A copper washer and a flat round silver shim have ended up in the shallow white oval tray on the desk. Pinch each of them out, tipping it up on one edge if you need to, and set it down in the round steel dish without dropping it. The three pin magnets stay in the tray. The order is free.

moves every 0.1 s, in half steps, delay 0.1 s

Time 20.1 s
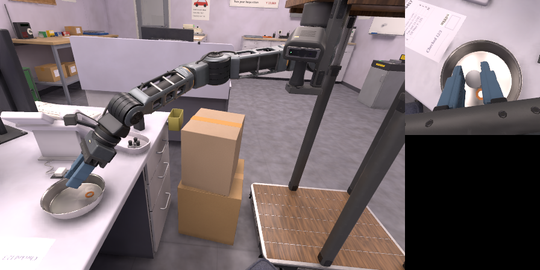C529 R419590349442571460443500582026e514532437

hold
hold
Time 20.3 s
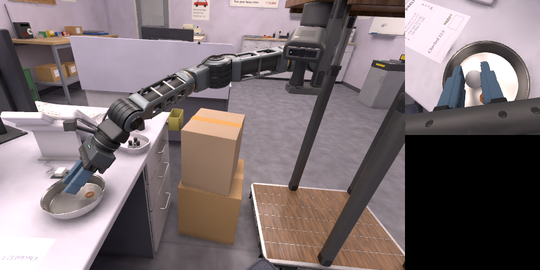C529 R419592347442570459442500582026e515534435

R503496500
R503498500
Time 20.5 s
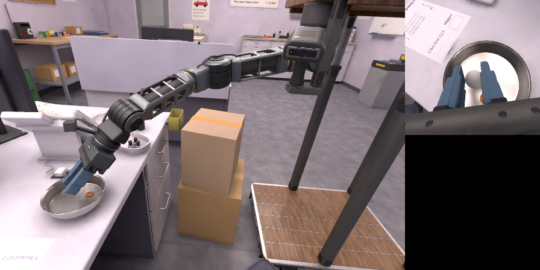C529 R419592347442570459442500582026e515534435

R501510502
R502522503
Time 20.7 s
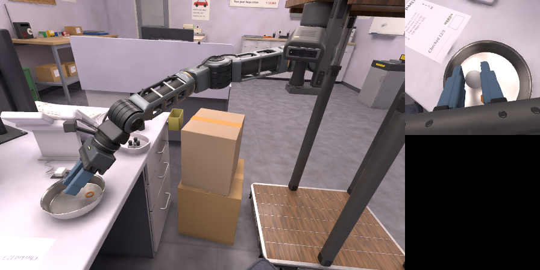C529 R419592347442570459442500582026e515534434

R501532502e509516489
R501534502e510516483
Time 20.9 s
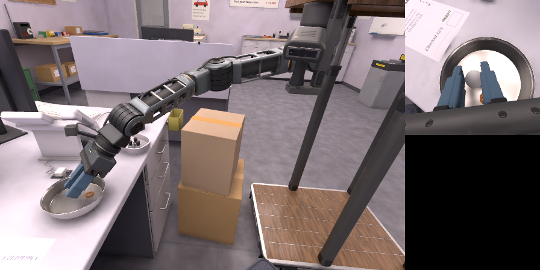C529 R419596347442570459442500582026e516536434

R503528500
R502518503
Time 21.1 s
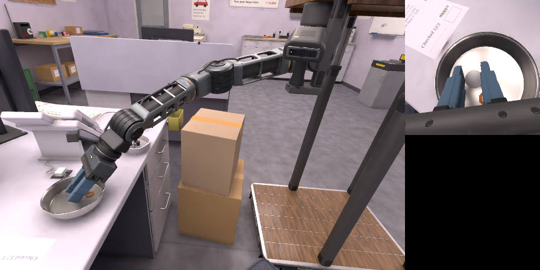C529 R419600347442570459442500582026e517537432

R501510502
R503508500
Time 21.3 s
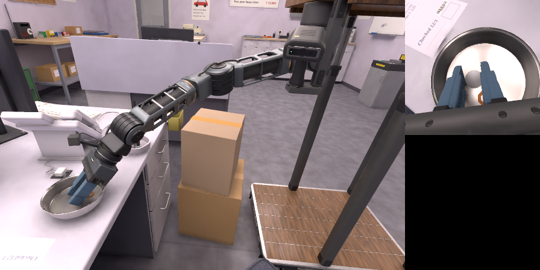C529 R419602347442570459442500582026e517539431

R504504502
hold
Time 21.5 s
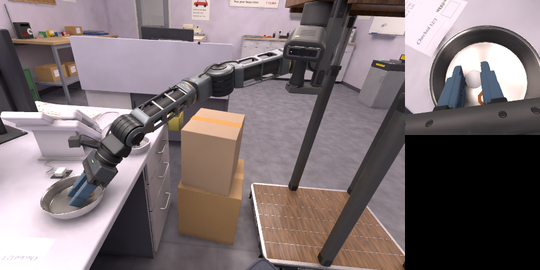C529 R419603347442570459442500582027e518539430

hold
R502500503500500500510
hold
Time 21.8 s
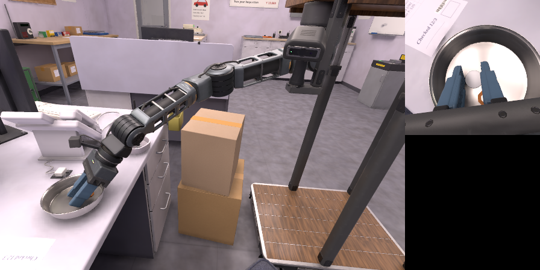C529 R419603347442570458442500582026e518540431

hold
hold
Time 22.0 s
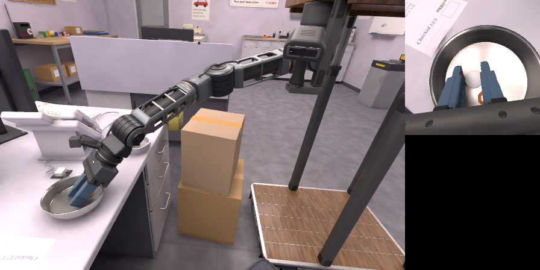C529 R419603347441569458442500582029e518540431

hold
hold
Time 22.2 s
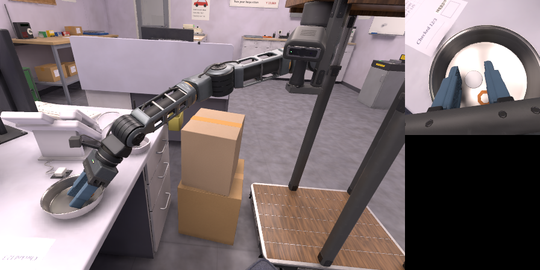C529 R419603347441569458442500582036e518540431

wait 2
R504484502
R507468503
R508444504
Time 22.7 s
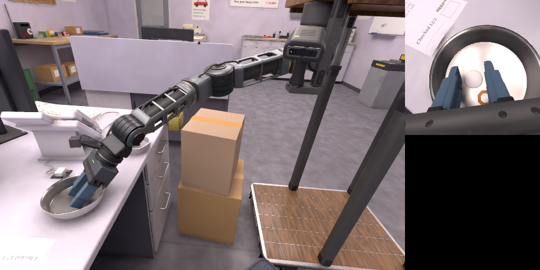C529 R419602347441570458442500582036e517539431

R510428508500500500540
R516414513500500500540
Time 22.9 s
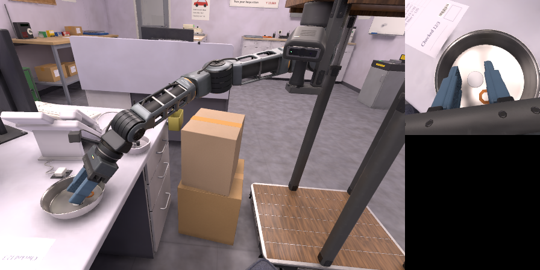C529 R420598347441570459442500582036e516536434

R521410517500500500540
R524416517500500500540e486442549
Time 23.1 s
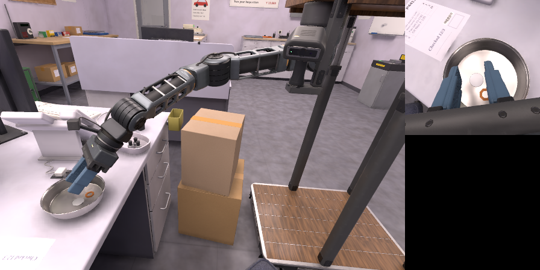C529 R421589348441570459442500582036e514531440

R524426517500500500540
R520442515500500500540
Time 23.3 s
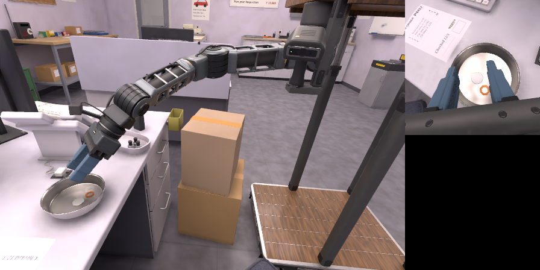C529 R423581350441570459442500582048e512525445

R515458511500500500537
R508474504
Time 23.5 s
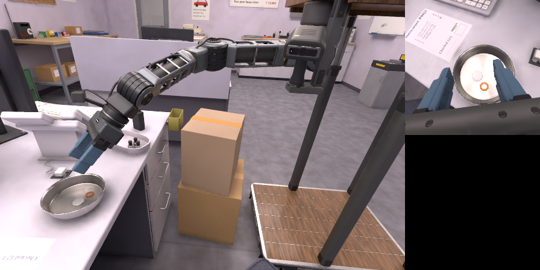C529 R426575352441569459443500582066e511521449

hold
hold
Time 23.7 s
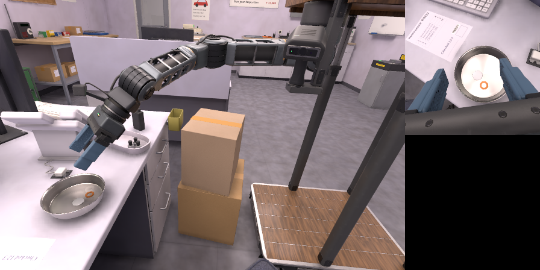C529 R426572352441569459443500582084e511519450

R503496500
hold
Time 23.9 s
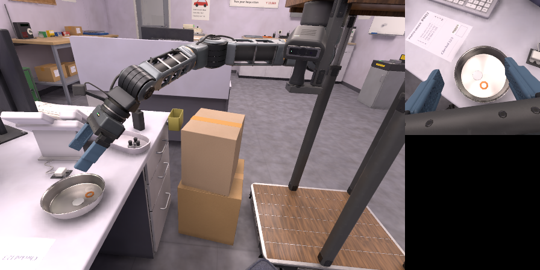C529 R426572352441570459443500582094e511519450

hold
hold
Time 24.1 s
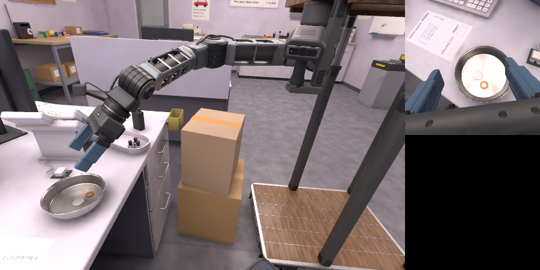C529 R426572352441570459443500582094e511519450

hold
hold
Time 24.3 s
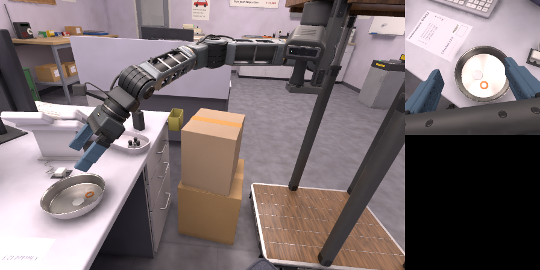C529 R426572352441570459443500582094e511519450

hold
hold
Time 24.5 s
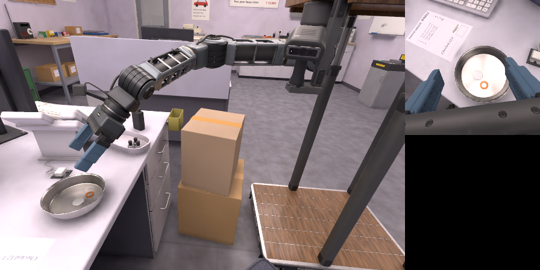C529 R426572352441570459443500582094e511519450

done
